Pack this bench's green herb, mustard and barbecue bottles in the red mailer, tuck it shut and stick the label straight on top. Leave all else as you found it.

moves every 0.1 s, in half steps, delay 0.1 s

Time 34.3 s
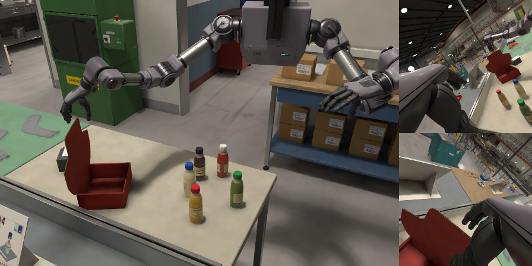C529 R378644547500600500401500485060t515509624i524584625m505584625r486584622l464585610e459620606 L610613495455589501588544516096t515512623i526395624m505394625r484394622l460398603e671631556

R529492486497478497500
R550486475494464495500
R569482468493452496500
R582480466493446496500
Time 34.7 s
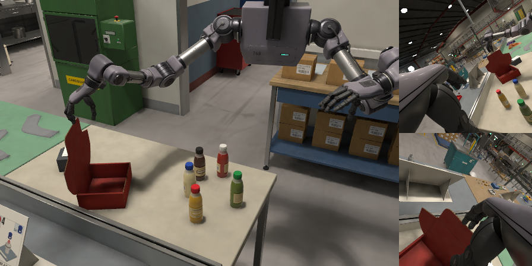C529 R386642543502600497406501465060t515509624i524584625m505584625r486584622l464585610e458622611 L610613495455589501588544516096t515512623i526395624m505394625r484394622l460398603e671631556

R588480469491444498500
R590478469490442499500
R592478470490444499500
R595476470487444499500
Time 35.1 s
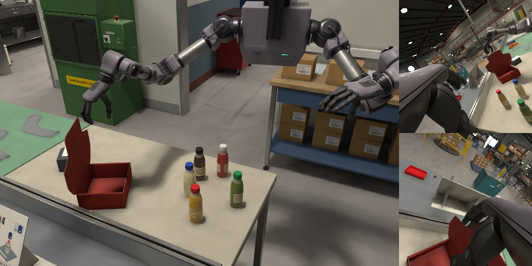C529 R405638536504600493428498430060t515509624i524584625m505584625r486584622l464585610e456623622 L610613495455589501588544516096t515512623i526395624m505394625r484394622l460398603e670631556

R599476471487444499500
R602476474486444498500
R604474475484444497500
R602474477486444495500
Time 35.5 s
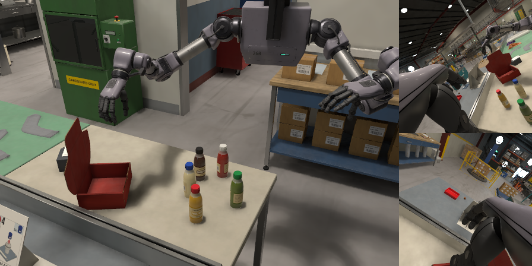C529 R427632529508599486463490408060t515509624i524584625m505584625r486584622l464585610e454622629 L610613495455589501588544516096t515512623i526395624m505394625r484394622l460398603e671631556

R604472478487444496500
R607470481486444495500
R605472482486444495500
R604472483486446495500
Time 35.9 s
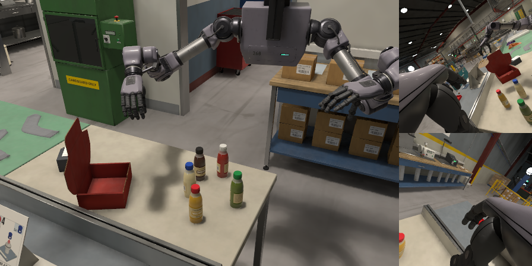C529 R450627524516597481503480402060t515509624i524584625m505584625r486584622l464585610e453622629 L610613495455589501588544516096t515512623i526395624m505394625r484394622l460398603e670631556

R603472485486446495500
R603472488486444495500
R603472488484444494500
R601472489485446492500
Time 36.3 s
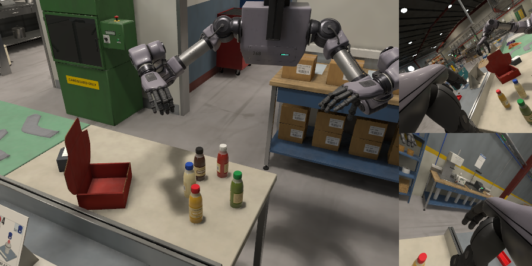C529 R472621521527594480540470414060t515509624i524584625m505584625r486584622l464585610e458626620 L610613495455589501588544516096t515512623i526395624m505394625r484394622l460398603e670631556

R602472492484446494500
R597472494484448494500
R583476494487456494500
R556482497491470495500
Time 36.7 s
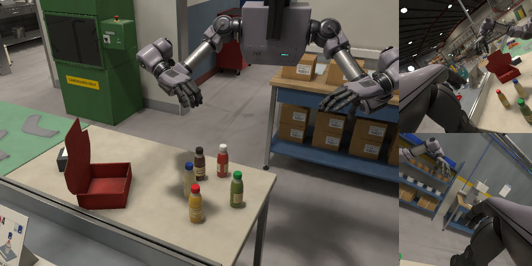C529 R494615519538591482568459439060t515509624i524584625m505584625r486584622l464585610e467630606 L610613495455589501588544516096t515512623i526395624m505394625r484394622l460398603e670631556

R533488500494482497500
R513496501
hold
hold
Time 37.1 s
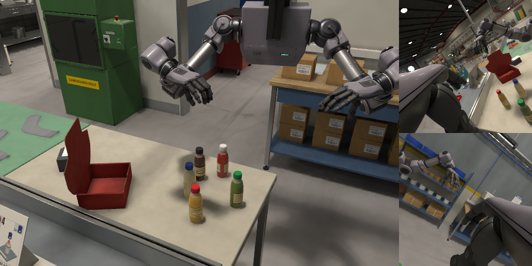C529 R500613519541590483574456449060t515509624i524584625m505584625r486584622l464585610e471631600 L610613495455589501588544516096t515512623i526395624m505394625r484394622l460398603e670631556

hold
B500500497
B501501489
B503503476
B505504463
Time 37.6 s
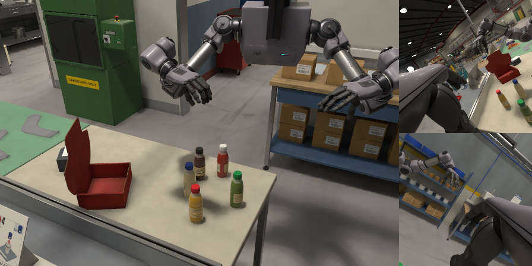C529 R499613520541589482573456448060t515509624i524584625m505584625r486584622l464585610e471631601 L609613494455589502588544515096t515512623i526395624m505394625r484394622l460398603e670631555

B506506450
B507506442
B507507434
B508508428
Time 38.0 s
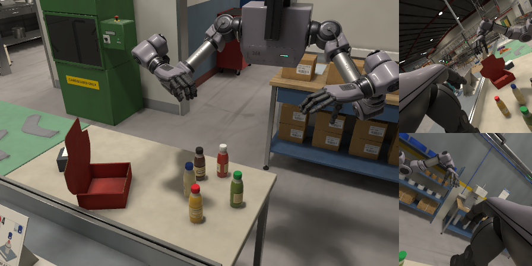C529 R485613530538589477565456438060t515509624i524584625m505584625r486584622l464585610e469631614 L590613489456589508590544502096t515512623i526395624m505394625r484394622l460398603e659631541

B509508426
B509508426
B508508429
B508507432
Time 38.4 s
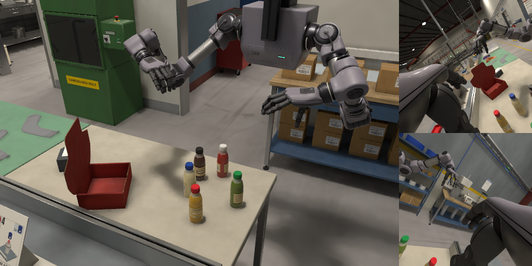C529 R466613550532589469550456425060t515509624i524584625m505584625r486584622l464585610e469631636 L560613487459589518588544482096t515512623i526395624m505394625r484394622l460398603e638631522

B507506439
B506505448
B504505460
B503503472
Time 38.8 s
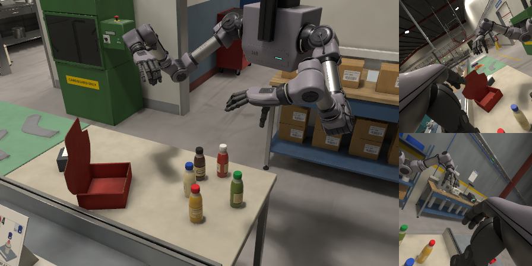C529 R454613570526589463535456417060t515509624i524584625m505584625r486584622l464585610e473631654 L534613490463589525583544466096t515512623i526395624m505394625r484394622l460398603e618631511

B502501487
hold
hold
hold
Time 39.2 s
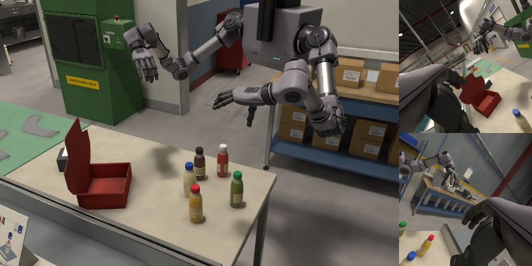C529 R451613576524589462531456416060t515509624i524584625m505584625r486584622l464585610e474631658 L527613492464589527581544462096t515512623i526395624m505394625r484394622l460398603e612631508

hold
hold
R500504500 L500504500
R500516500e500516500 L500516500e500516500
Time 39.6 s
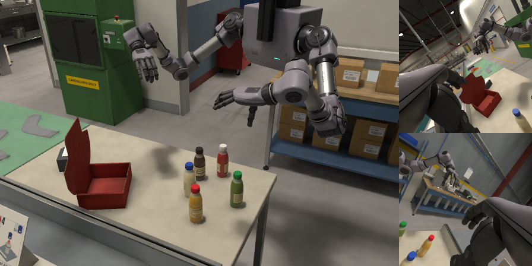C529 R451613575524589462531456416060t515509624i524584625m505584625r486584622l464585610e474631658 L527613492464589527581544462096t515512623i526395624m505394625r484394622l460398603e612631508

R500532500e500534500 L500532500e499534499
R500546500e500546500 L500546500e500546500
R500552500e503548503 L500552500e503548503
R500552500e503546503 L500552500e503546503
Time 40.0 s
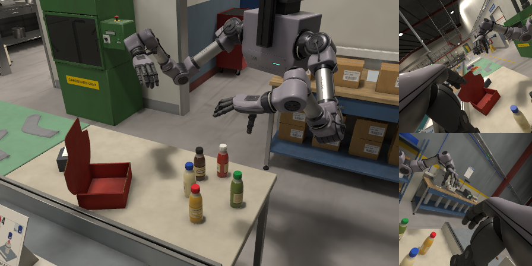C529 R451621575524589462531456416060t515509624i524584625m505584625r486584622l464585610e474637658 L527621492464589527581544462096t515512623i526395624m505394625r484394622l460398603e612637508

R500544500e501542501 L500544500e500542500
R500540500e500540500 L500540500e500540500
R500540500e500540500 L500540500e500540500
R500538500e500538500 L500538500e500538500
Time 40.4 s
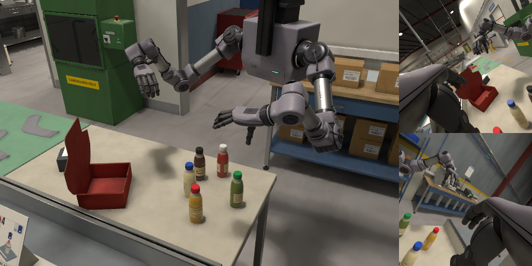C529 R451631575524589462531456416060t515509624i524584625m505584625r486584622l464585610e475647659 L527631492464589527581544462096t515512623i526395624m505394625r484394622l460398603e612647508

R500538500e500538500 L500538500e499538499
R500530500e497536497 L500530500e497536497
R500516500e496524496 L500516500e497524494
hold
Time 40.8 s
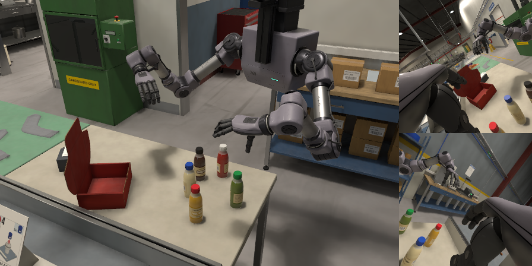C529 R451638575524589462531456416060t515509624i524584625m505584625r486584622l464585610e475655658 L527638492464589527581544462096t515512623i526395624m505394625r484394622l460398603e612655508

hold
hold
hold
L501516501507498495500t500499500i500501500m500501500r500501500
